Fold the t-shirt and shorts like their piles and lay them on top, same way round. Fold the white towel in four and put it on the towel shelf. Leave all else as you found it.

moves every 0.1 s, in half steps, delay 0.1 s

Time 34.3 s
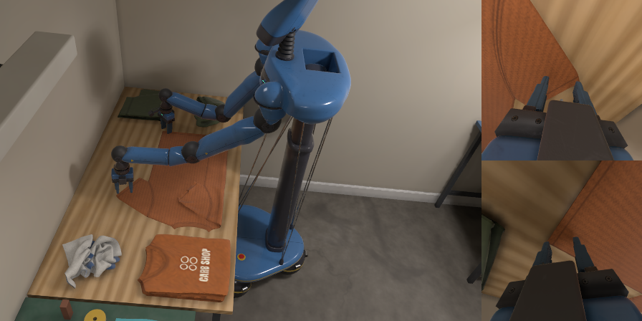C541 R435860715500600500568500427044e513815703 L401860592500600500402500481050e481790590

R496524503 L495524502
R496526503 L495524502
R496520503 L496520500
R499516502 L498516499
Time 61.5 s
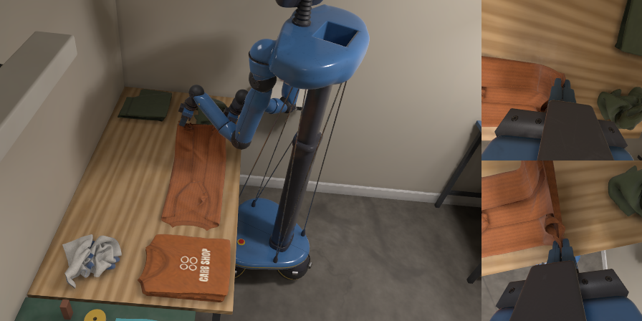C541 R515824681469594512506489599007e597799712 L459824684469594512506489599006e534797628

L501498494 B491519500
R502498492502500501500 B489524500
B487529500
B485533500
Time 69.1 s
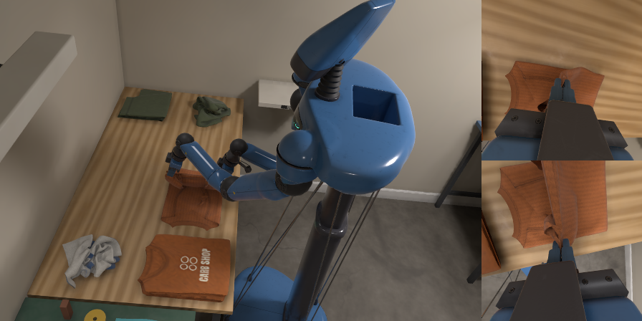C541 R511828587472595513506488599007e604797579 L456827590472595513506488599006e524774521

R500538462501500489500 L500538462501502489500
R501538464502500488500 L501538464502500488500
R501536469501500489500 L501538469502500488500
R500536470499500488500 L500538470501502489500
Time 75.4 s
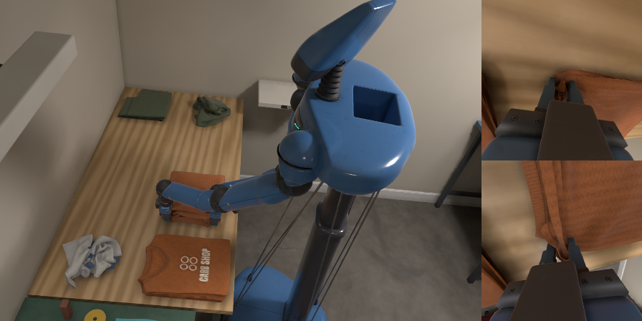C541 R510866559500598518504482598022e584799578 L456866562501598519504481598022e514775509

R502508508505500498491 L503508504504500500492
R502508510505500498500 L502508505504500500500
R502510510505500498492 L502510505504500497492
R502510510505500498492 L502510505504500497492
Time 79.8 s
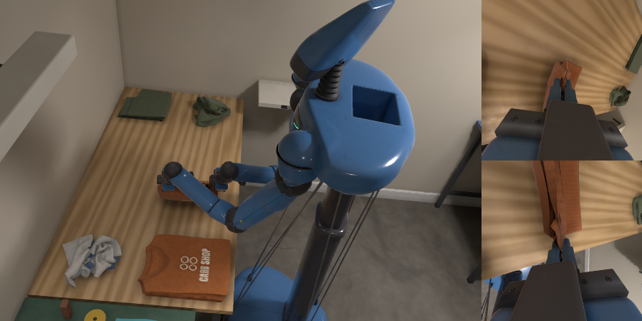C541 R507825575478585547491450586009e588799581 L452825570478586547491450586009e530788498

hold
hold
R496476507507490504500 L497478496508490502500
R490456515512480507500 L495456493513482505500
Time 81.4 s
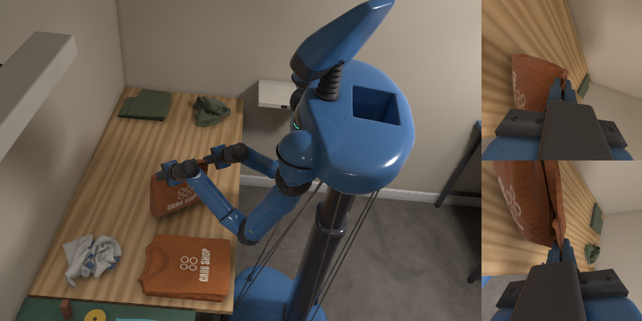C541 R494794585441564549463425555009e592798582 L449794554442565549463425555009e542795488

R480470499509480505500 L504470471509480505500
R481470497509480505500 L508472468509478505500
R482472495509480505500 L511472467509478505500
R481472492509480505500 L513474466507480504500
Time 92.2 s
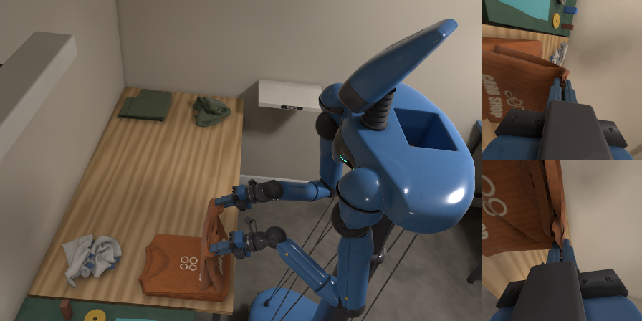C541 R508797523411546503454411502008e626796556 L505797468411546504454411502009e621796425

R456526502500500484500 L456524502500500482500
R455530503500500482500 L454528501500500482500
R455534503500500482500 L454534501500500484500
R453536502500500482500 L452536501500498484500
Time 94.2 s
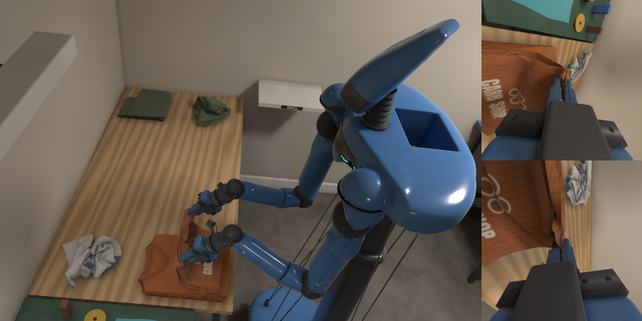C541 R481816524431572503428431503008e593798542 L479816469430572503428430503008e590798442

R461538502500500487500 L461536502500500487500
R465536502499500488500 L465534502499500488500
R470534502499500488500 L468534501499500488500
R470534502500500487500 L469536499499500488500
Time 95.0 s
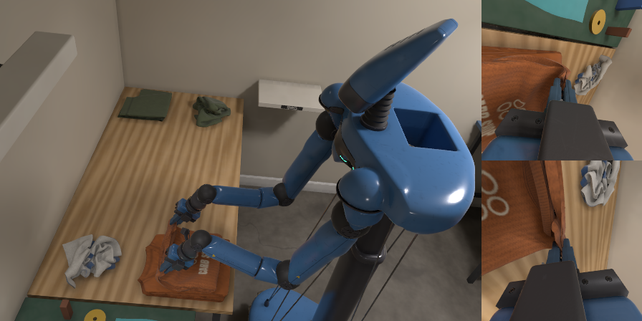C541 R464834524445584502416445503008e573792539 L462834469445583502417445503008e570792447

R474540502499500488500 L475540500499500488500
R477538501499500488500 L477538501499500488500
R479534500499500488500 L479534500499500488500
R481532501501500489500 L482530500499500488500
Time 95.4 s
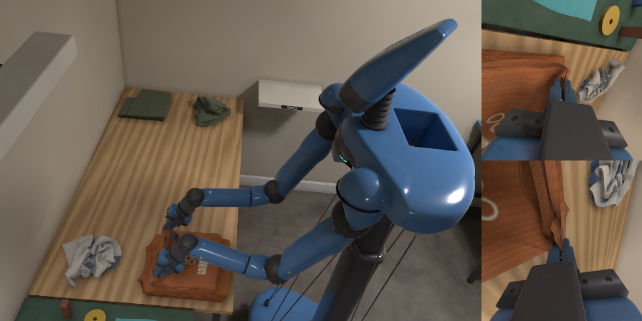C541 R458843525453588502412453503008e563788538 L456843470453588502412453504008e560788448

R486528501500500491500 L486528501501500489500
R490524502500500491500 L488524501500500491500
R491520500498500490500 L491520500500500491500
R491518500498500490500 L493518501500500491500
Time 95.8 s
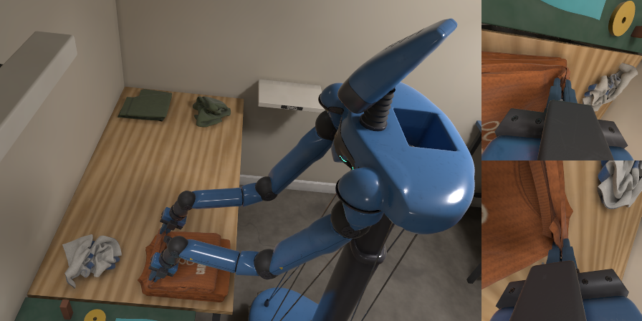C541 R455849525460591502409459503008e556783537 L453849470459591502409459504008e553783450

R495518502500500491500 L494518499498500490500
R497516501500500491500 L496516500498500490500
R499510502501500494500
hold
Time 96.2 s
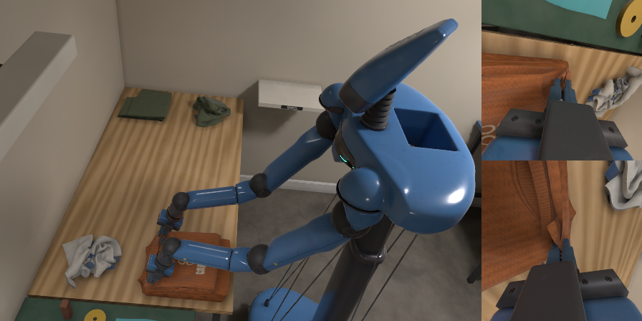C541 R454853525465594501406465504008e551780537 L451852470465594501406465504008e547780451

L503504499
hold
hold
R500504500
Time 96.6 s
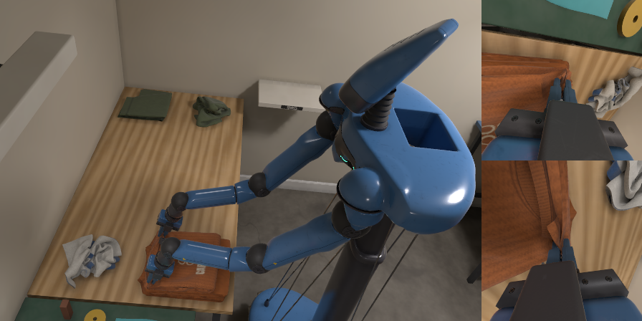C541 R454853525465594501406465504008e551780537 L451852470465594502406465504008e548780451

hold
hold
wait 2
R504502502 L503502499
R506498501 L505500498499500497500
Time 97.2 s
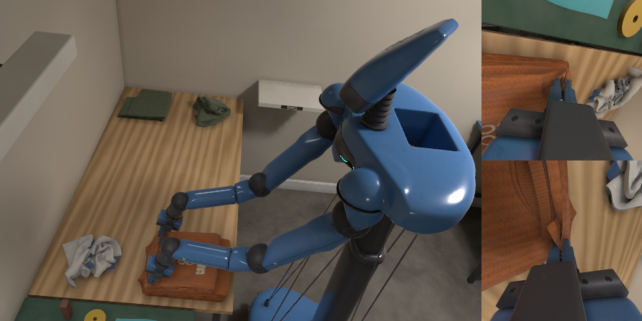C541 R454852525465594501406465504008e551779536 L451852470465594502406465504008e548780451

R506500501500500496500 L507500499498500495500
R509500500500500491500 L509500500499500493500
R511500501500500491500 L512500499500500491500
R512502499500500491500 L513502498500500491500
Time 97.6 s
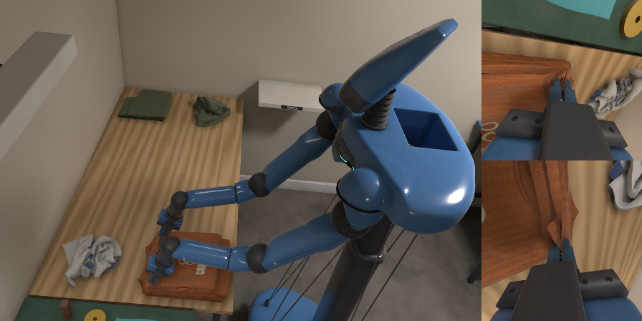C541 R455852525468595501405468504008e551780537 L453852470468595501405468504008e548780451

R513502500500500491500 L514502499500500491500
R518502500500500491500 L518502500498500490500
R521504500500500491500 L519502499498500490500
R522504501500500491500 L519502499499500493500
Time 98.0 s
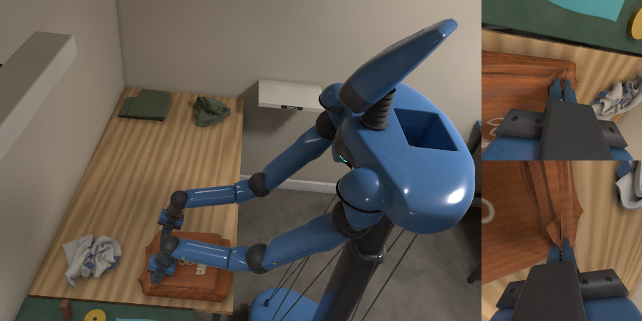C541 R458852524474597501404474504008e551780537 L456852470474597501403474504008e547780451

R522504501500500491500 L522502501500500491500
R522504501500500491500 L522502501498500490500
R515504501 L514502499
R508504502500500496500 L507502499
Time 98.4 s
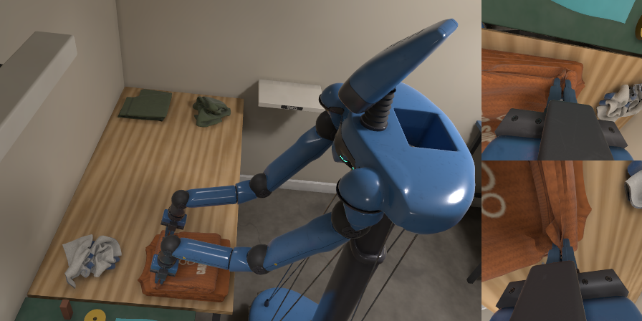C541 R462852524478597501403478504008e552781537 L460852469479598501402479504008e548780450

hold
R504502500
hold
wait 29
R506484501502500508500 L503482499500500509500
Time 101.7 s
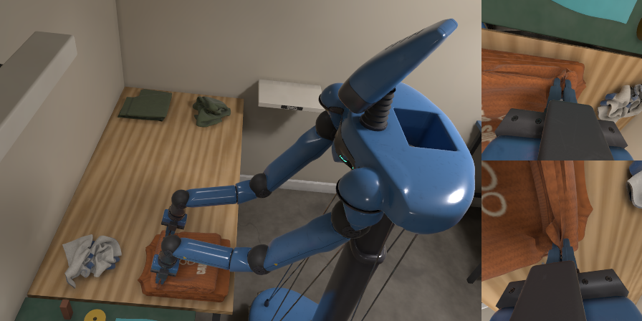C541 R462852524478598500402478504008e552781537 L460852469479598501402479504008e549781450

R509462500501500519500 L507460499500500521500
R516452500501500523500 L513450500501500523500
R519446499501500523500 L516446500501500523500
R519444499501500523500 L518444500500500525500
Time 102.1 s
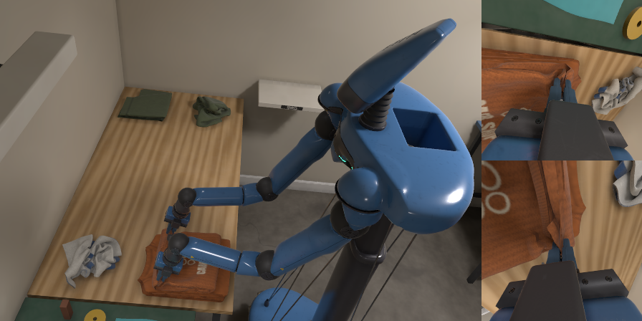C541 R463845524467595501406467504008e562787538 L461845469468595501405468504008e558787449

R519444499501500523500 L518444500500500525500
R523444499501500523500 L521442500501500523500
R530440500501500523500 L528440499501500523500
R537436499501500523500 L537436499501500523500
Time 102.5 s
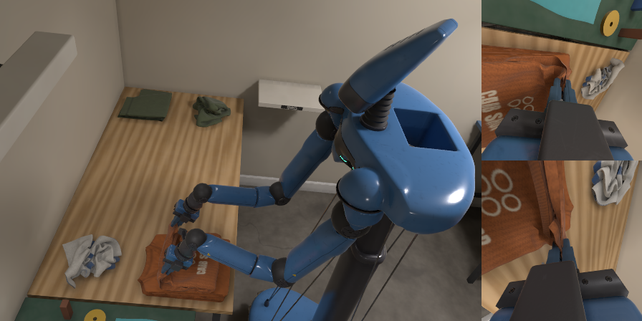C541 R469831524450586502414450503008e578794539 L467831469449586502414449503008e574794446

R544434498501500523500 L543432500499500522500
R548432499501500523500 L547434498499500522500
R551434498499500522500 L549436497502500522500
R551438498500500521500 L550440499502500522500
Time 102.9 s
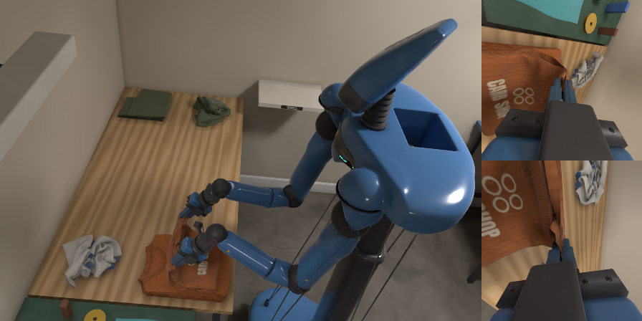C541 R479817524436577502424436503008e592798542 L477817469436576503424436503008e588798442

R551442498502500522500 L551444498499500522500
R551446498501500523500 L551446498499500522500
R553448499501500523500 L553446499501500523500
R557448499501500523500 L557448499502500522500
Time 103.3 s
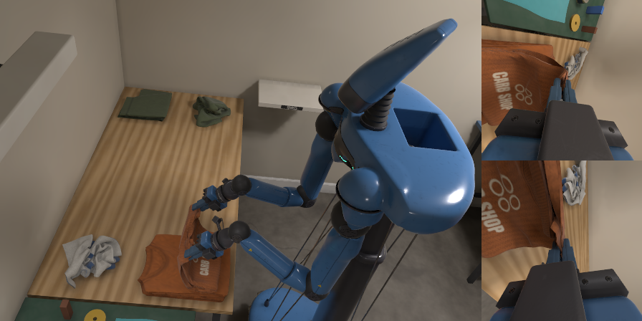C541 R489806523426567503433425502008e603799544 L487806468425567503434425503008e599799439

R560450498499500522500 L558450497500500521500
R558454497499500522500 L558454497499498522500
R556458498502500522500 L556460498501498523500
R553466499502500522500 L553466499501500523500
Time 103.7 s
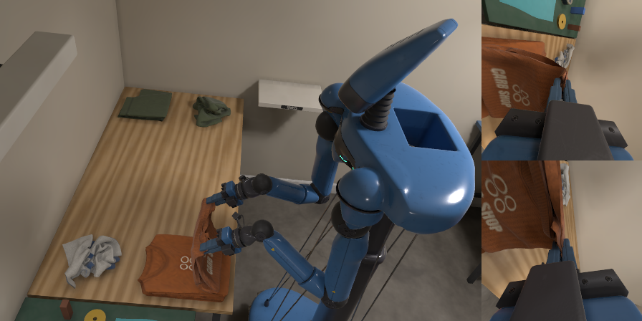C541 R502795523415553503447415502008e618798551 L500794468416553503447416502008e613798431

R550474499500500521500 L551474498500500521500
R547480498501500519500 L547480498500500518500
R545484497500500516500 L544484498500500516500
R542488497500500513500 L542488497501500514500
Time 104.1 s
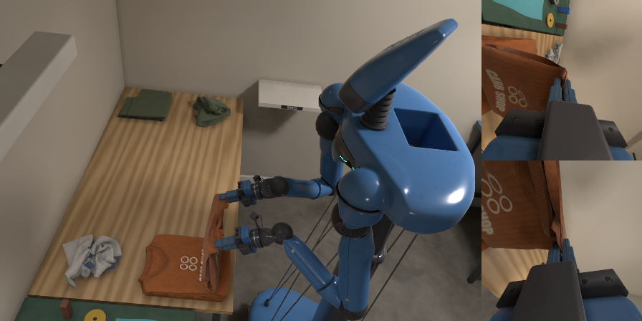C541 R514788522408540504460408501008e630794561 L512788467408540503460408502008e624794420

R541490499500500513500 L539490498500500513500
R538492500501500514500 L537492499500500513500
R534492500502500513500 L535492498501500512500
R528494499501500512500 L530494498501500512500
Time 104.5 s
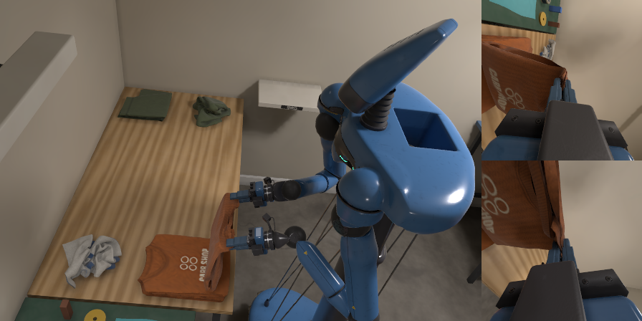C541 R523786522405531504469405501008e635789573 L521786467405530504470405501008e628789408

R523496499500500513500 L523496499500500513500
R519500499 L516500500500500509500
R513504500500500504500 L514504499
R511506501 L512506499501500503500
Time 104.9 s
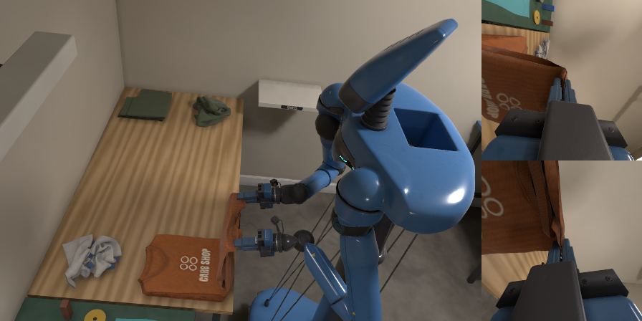C541 R529785522403523504477403501008e634786582 L527785467403523504477403501008e627786399

R510508498501500503500 L510508498500500504500
R507510499 L507510499
R506512501501500503500 L504512500
hold
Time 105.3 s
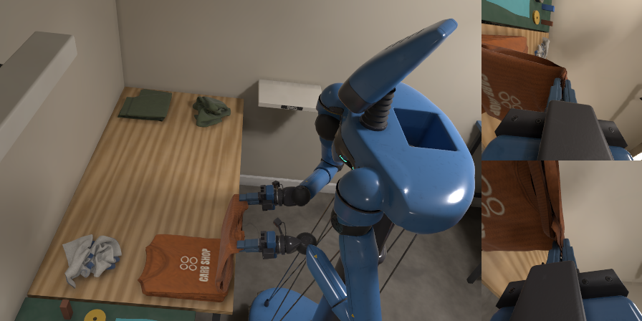C541 R531787522402522504478402501008e633785585 L529787467402521504479402501008e626785395

R500502500
hold
hold
hold
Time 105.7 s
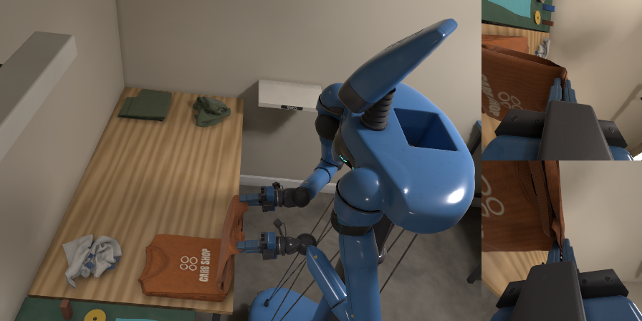C541 R531788522402521504479402500008e633785586 L529788467402521504479402501008e625785395

hold
hold
R500498500499500502500 L502500501501500503500
hold
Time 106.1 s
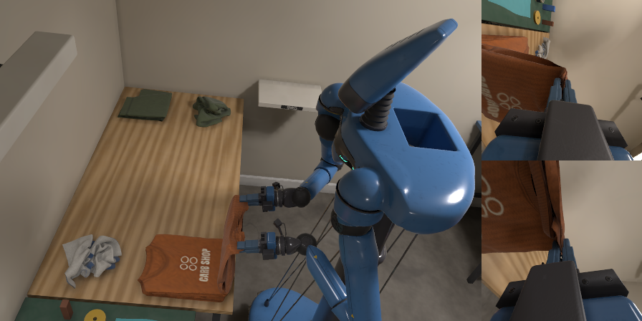C541 R531788522402521504479402500008e633785586 L529788467402521504479402501008e625785395

hold
R500508500501500498500 L498506499499500497500
R497516501500502496500 L496514500500500496500
R493516501498502495500 L494516499501498494500
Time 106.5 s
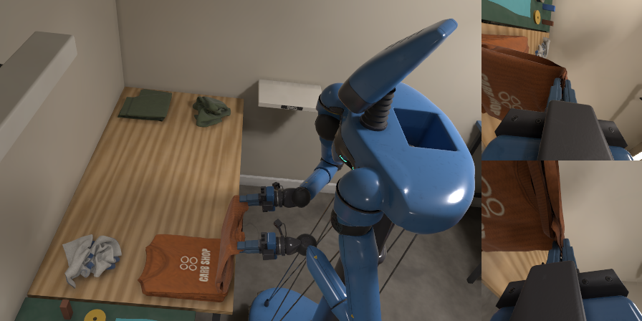C541 R531789522402522504478402501008e633785585 L529789467402522504478402501008e625784395

R490514502499500493500 L491514500499498493500
R486514501501500489500 L487514500498500490500
R479512500499500488500 L479512500500500487500
R470508500499500486500 L470510500500500487500
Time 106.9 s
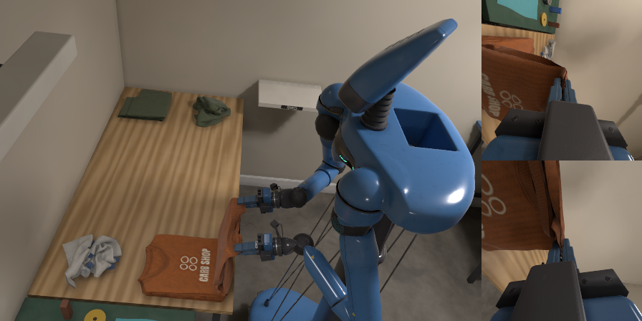C541 R529793522404528504472404501008e635786581 L527793467404528504472404501008e627786399

R463508501499500486500 L463510501499500486500
R458508503500500487500 L456508502499500486500
R455510503500500487500 L453508502500500487500
R453512502499500486500 L453512502500500487500
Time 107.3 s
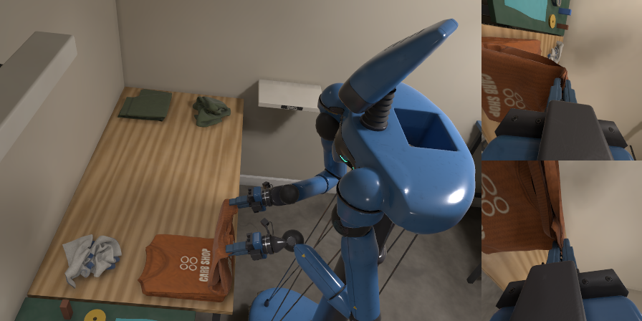C541 R521795522408538504462408501008e635790569 L519795467408538503462408502008e629790411

R453514502499500486500 L454514501499500486500
R456518502500500484500 L454516501500500484500
R456522502500500482500 L456522502500500482500
R454526501499500481500 L456528502499500481500
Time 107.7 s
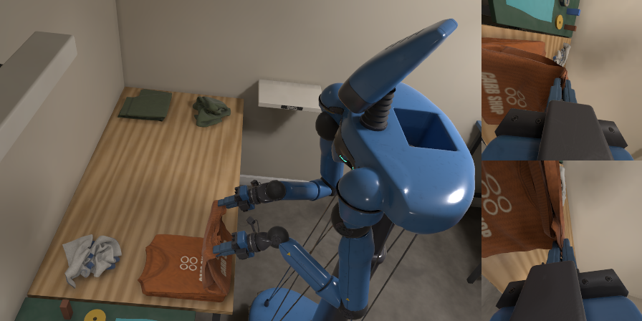C541 R511798523413549504451413502008e628795558 L508798468413549503452413502008e623795423

R453532502499500481500 L454532501499500481500
R453534502500500482500 L454534501499500481500
R456536502500500482500 L453536502500500482500
R456538502499500481500 L455536503500500482500
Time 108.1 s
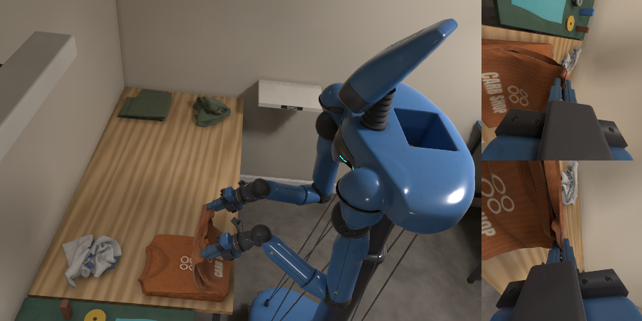C541 R499806523421561503439421502008e613798548 L497806468421562503438421503008e608798434

R456538502499500481500 L457536500499500481500
R458536503499500481500 L459538501499500481500
R461538502499500481500 L458538503500500482500
R461538502500500482500 L459538501500500482500
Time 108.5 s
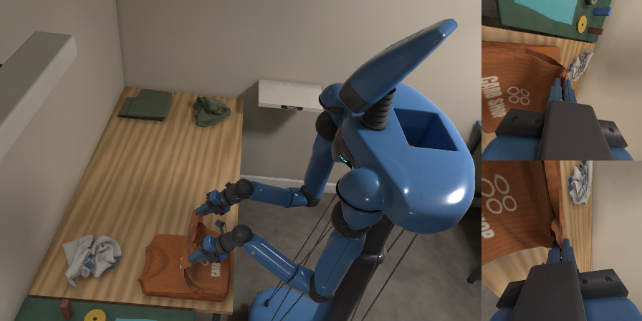C541 R490814523429571503429429503008e604799545 L488814468430571503429430503008e599799439

R459538501500500482500 L462538500499500481500
R461540502499500481500 L461540502499500481500
R462540503499500481500 L461540502498500483500
R465538502499500481500 L466538500500500484500
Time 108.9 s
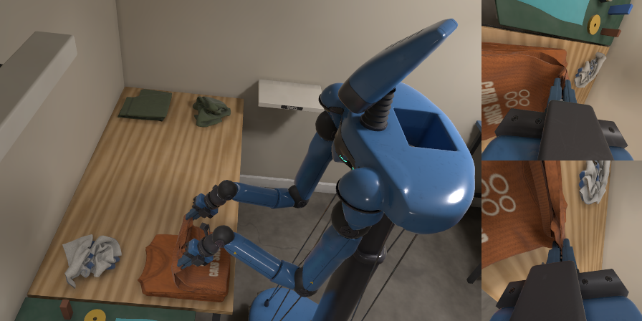C541 R480824524441581502419441503008e588797541 L477824469442581502419442503007e583797444

R468538501500500482500 L470536502500500482500
R470538502500500482500 L470538500499500481500
R472538501499500481500 L470538500499500481500
R474538502499500481500 L472538501500500482500
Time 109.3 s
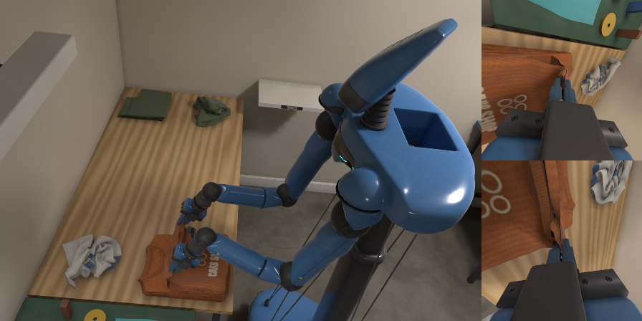C541 R473832524452587502413451503008e579794539 L471832469452588502413452504007e575794446

R474538502500500482500 L474538502500500482500
R475536500500500482500 L477536501499500481500
R477534501499500481500 L478534499499500481500
R481530501499500481500 L480530499500500482500
